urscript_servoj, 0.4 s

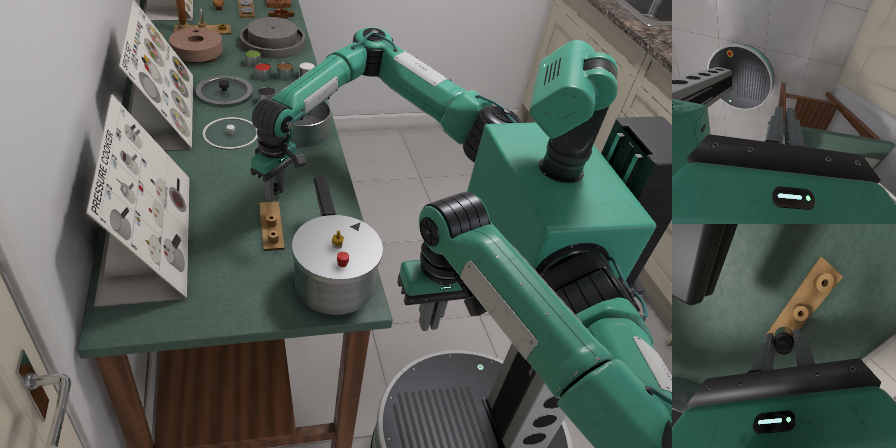R joints 102 58 -103 106 -84 86 91, 561 -324 945, -1 0 -100, 69 72 0, 27. L joints 142 60 -107 131 -52 96 -18, 353 249 1143, -1 0 -100, 100 4 -1, 5. Torso joints 576. Camera 622 800 1874, -14 -72 -68, -99 14 6
servoj([1.7837, 1.0173, -1.7957, 1.8521, -1.4693, 1.5011, 1.5848]) # right
rq_move(192) # right
servoj([2.4783, 1.0514, -1.8595, 2.2936, -0.9039, 1.6736, -0.3158]) # left
rq_move(244) # left
set_torso([0.576])

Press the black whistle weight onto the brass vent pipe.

servoj([1.8724, 0.9156, -1.7383, 1.9896, -1.3668, 1.5648, 1.8155]) # right
rq_move(255) # right
servoj([2.4785, 1.0516, -1.8593, 2.2926, -0.9034, 1.6742, -0.3164]) # left
rq_move(238) # left
